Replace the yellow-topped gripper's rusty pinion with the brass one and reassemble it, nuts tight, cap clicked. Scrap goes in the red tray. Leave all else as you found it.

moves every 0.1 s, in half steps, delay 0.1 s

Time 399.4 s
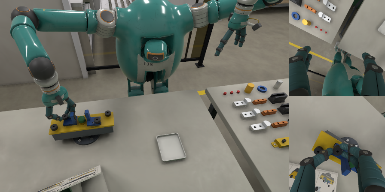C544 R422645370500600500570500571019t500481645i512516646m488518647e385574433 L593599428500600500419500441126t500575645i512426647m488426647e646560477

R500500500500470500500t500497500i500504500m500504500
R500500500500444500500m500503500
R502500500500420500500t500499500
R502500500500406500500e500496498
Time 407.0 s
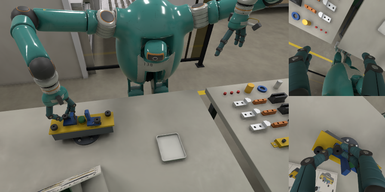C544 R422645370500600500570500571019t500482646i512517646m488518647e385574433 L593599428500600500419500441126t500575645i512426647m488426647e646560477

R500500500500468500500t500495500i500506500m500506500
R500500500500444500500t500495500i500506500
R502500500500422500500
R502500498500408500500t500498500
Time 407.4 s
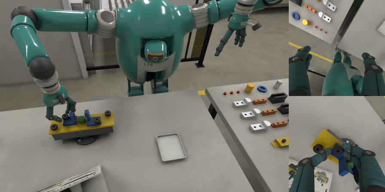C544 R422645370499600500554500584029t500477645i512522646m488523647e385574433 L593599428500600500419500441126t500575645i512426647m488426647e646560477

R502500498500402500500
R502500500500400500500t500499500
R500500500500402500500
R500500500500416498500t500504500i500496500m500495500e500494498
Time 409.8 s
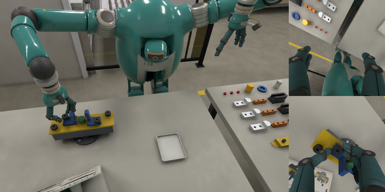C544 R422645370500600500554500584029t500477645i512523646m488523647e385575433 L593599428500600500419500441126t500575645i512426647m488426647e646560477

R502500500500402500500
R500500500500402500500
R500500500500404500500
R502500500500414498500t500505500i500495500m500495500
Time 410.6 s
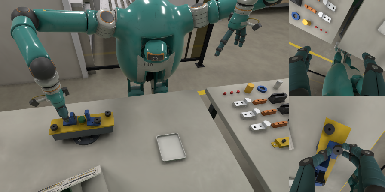C544 R422645370500600500442500581023t500479645i512520647m488520647e385575433 L593599428500600500419500441126t500575645i512426647m488426647e646560477

R500500500500536500500t500515494i500488496m500488496
R500500500500562500500t500523489i500481493m500481493
R498500500500582500500t500524488i500480492m500480492
R498500500500594500500t500523489
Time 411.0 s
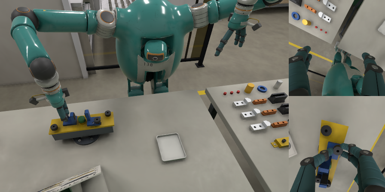C544 R422646370500600500462500592016t500484644i512516646m488517646e385575433 L593599428500600500419500441126t500575645i512426647m488426647e646560477

R498498500500598500500t500522490i500483493m500483493
R500498500500598502500t500520491i500485494m500484494e500494498
R500500500500598502500t500519491 Le502506496
R500500500500584500500t500512495i500491497m500490497
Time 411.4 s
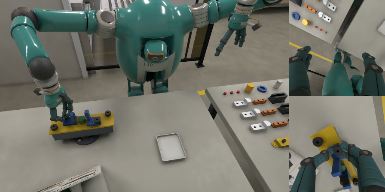C544 R422646370500600500532500595015t500484644i512516646m488516646e385575433 L593599428500600500419500441126t500575645i512426647m488426647e646559477

R500500502500556500500t500502499i500498499m500498499
R500498502500530500500t500499500i500501500m500501500
R500500500500512500500t500498500i500502500m500502500
R500500500500494500500t500497500i500503500m500503500
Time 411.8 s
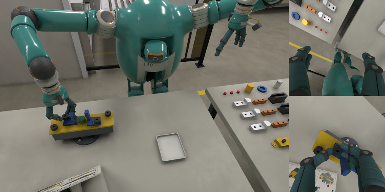C544 R422645370500600500570500572018t500482645i512517646m488518646e385574433 L593599428500600500419500441126t500575645i512426647m488426647e647560477

R500500500500470500500t500496500i500505500m500505500
R500500500500444500500t500495500i500506500m500505500
R500500498500420500500
R502500498500406500500t500497500
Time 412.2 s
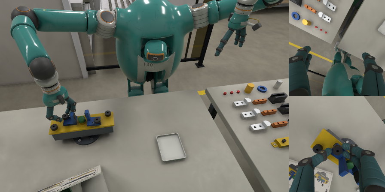C544 R422645370499600500554500584027t500478645i512522646m488522646e385574433 L593599428500600500419500441126t500575645i512426647m488426647e647560477

R502500500500402500500t500498501
R502500500500402500500e500494498
R502500500500404498500
R502500500500416498500t500505500i500496500m500496500
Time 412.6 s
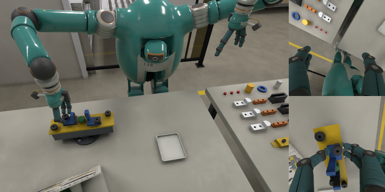C544 R422646370499600500485500599033t500474645i512524646m488524646e385575433 L593599428500600500419500441126t500575645i512426647m488426647e646560477

R500504502502438500500
R500498500500462500500t500505500i500496500
Rt500505500i500496500m500496500
R500500500i500496500m500496500
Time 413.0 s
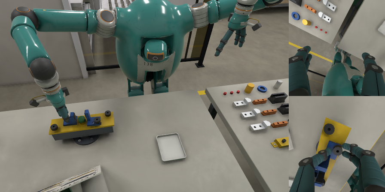C544 R422645370500600500441500581025t500479645i512521646m488520646e385574433 L593599428500600500419500441126t500575645i512426647m488426647e646560477

R500500500500500500500t500501500i500499500m500499500
Rt500510496i500493498m500493498
Rt500515493i500490496m500490496
R500500500500510500500t500511495i500493497m500492497
R498500500500536500500t500512495i500492497m500491496
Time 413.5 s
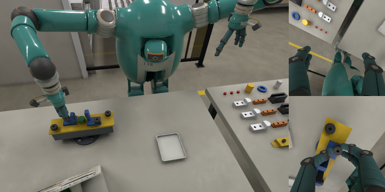C544 R422645370500600500440500580017t500483645i512517646m488518646e385575433 L593599428500600500419500441126t500575645i512426647m488426647e646560477

R498500500500562500500t500514494i500491497m500489496
R498498500500584502500t500515494i500490497m500488496
R498498500500596502500t500516493i500489496m500487496
R498500500500602500500
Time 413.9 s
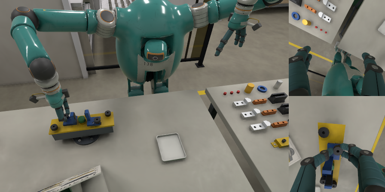C544 R422646370500600500478500598016t500484644i512516645m488518646e385575433 L593599428500600500419500441126t500575645i512426647m488426647e646560477

R498500502500600500500
R500498502500598500500
R500500502500584500500t500509497i500494498m500492498
R500500500500558500500t500502500i500499500m500499500
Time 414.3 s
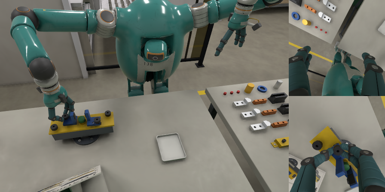C544 R422646370500600500549500587016t500484644i512516645m488517646e385575433 L593599428500600500419500441126t500575645i512426647m488426647e646560477

R500498500500530502500t500499500i500501500m500501500
R500500500500512502500t500498500i500503500m500502500
R500500500500494500500t500497500i500504500m500503500
R500500500500470500500t500495500i500505500m500505500
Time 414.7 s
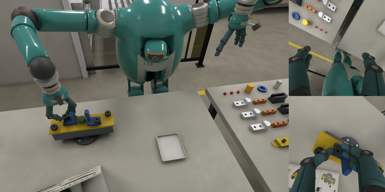C544 R422645370499600500572500569020t500481645i512518646m488519646e385575433 L593599428500600500419500441126t500575645i512426647m488426647e646560477

R500500500500444500500t500495500m500504500
R502500498500420500500t500496500i500503500e502494498
R502500498500404498500 Le502504500
R502500498500398498500t500498500
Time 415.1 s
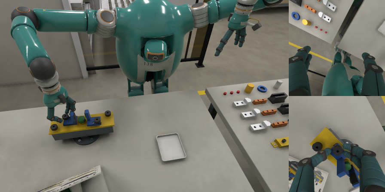C544 R422646370499600500541500591030t500476645i512523646m488524646e385574433 L593599428500600500419500441126t500575645i512426647m488426647e646560477

R502504502500400500500
R500494498498404500500i500501500
R500500500500414500500t500504500i500497500m500496500
R502500500500438500500
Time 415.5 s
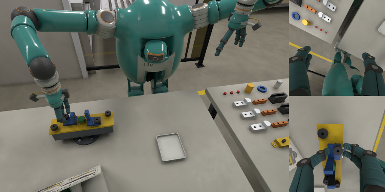C544 R422645370500600500468500595032t500474645i512524646m488524646e385575433 L593599428500600500419500441126t500575645i512426647m488426647e646560477

R502500500500464500500t500504500m500496500
Rt500504500i500497500m500496500
R500500500500508500500t500504500i500497500m500496500
R498500500500536500500i500497501
